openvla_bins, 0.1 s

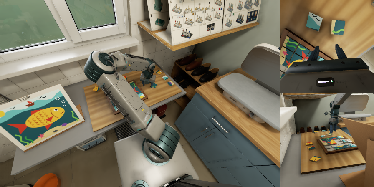R 61 -66 846, 3 53 85, 96 22 -17, 55. Camera 1537, 0 -61 -79

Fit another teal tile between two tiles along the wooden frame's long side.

146 117 136 127 137 141 127
